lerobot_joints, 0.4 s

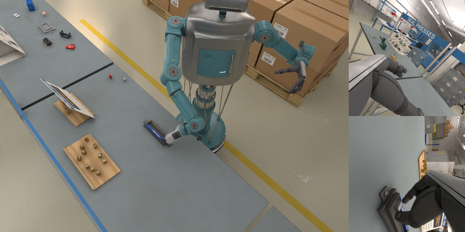R joints 80 7 -107 45 -127 102 -103, 540 -266 40, -49 -44 -75, 68 -73 -1, 11, tips 15 27 124, 16 63 126, 6 44 64. L joints 2 52 36 139 78 -61 88, 417 281 384, 39 -89 -25, -90 -42 8, 96, tips 15 12 123, 21 -106 124, 4 -106 125. Torso joints 357. Base. Camera 1325 -231 1251, -61 1 -79, -4 100 3
{"right_j1.pos": 80.1, "right_j2.pos": 7.4, "right_j3.pos": -107.1, "right_j4.pos": 45.5, "right_j5.pos": -127.1, "right_j6.pos": 102.0, "right_j7.pos": -103.4, "right_grip.pos": 12, "right_thumb_x.pos": 15.2, "right_thumb_y.pos": 27.1, "right_thumb_z.pos": 124.1, "right_index_x.pos": 15.7, "right_index_y.pos": 63.1, "right_index_z.pos": 125.5, "right_middle_x.pos": 6.3, "right_middle_y.pos": 43.9, "right_middle_z.pos": 64.3, "left_j1.pos": 1.5, "left_j2.pos": 52.5, "left_j3.pos": 36.0, "left_j4.pos": 138.7, "left_j5.pos": 78.3, "left_j6.pos": -61.0, "left_j7.pos": 87.8, "left_grip.pos": 100, "left_thumb_x.pos": 15.1, "left_thumb_y.pos": 11.9, "left_thumb_z.pos": 123.1, "left_index_x.pos": 21.2, "left_index_y.pos": -105.6, "left_index_z.pos": 124.3, "left_middle_x.pos": 4.1, "left_middle_y.pos": -106.1, "left_middle_z.pos": 125.3, "t1.pos": 356.8, "forward.pos": 0.0, "left.pos": 0.0, "turn_left.pos": 0.0}

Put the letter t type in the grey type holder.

{"right_j1.pos": 85.1, "right_j2.pos": 13.7, "right_j3.pos": -108.1, "right_j4.pos": 54.4, "right_j5.pos": -127.5, "right_j6.pos": 102.4, "right_j7.pos": -107.3, "right_grip.pos": 17, "right_thumb_x.pos": 15.3, "right_thumb_y.pos": 24.4, "right_thumb_z.pos": 124.1, "right_index_x.pos": 14.7, "right_index_y.pos": 69.1, "right_index_z.pos": 125.5, "right_middle_x.pos": 6.3, "right_middle_y.pos": 43.0, "right_middle_z.pos": 69.5, "left_j1.pos": 1.5, "left_j2.pos": 52.5, "left_j3.pos": 36.0, "left_j4.pos": 138.8, "left_j5.pos": 78.3, "left_j6.pos": -61.0, "left_j7.pos": 87.9, "left_grip.pos": 100, "left_thumb_x.pos": 15.1, "left_thumb_y.pos": 11.9, "left_thumb_z.pos": 123.1, "left_index_x.pos": 21.2, "left_index_y.pos": -105.6, "left_index_z.pos": 124.3, "left_middle_x.pos": 4.1, "left_middle_y.pos": -106.1, "left_middle_z.pos": 125.3, "t1.pos": 356.8, "forward.pos": -0.1, "left.pos": 0.1, "turn_left.pos": 0.0}
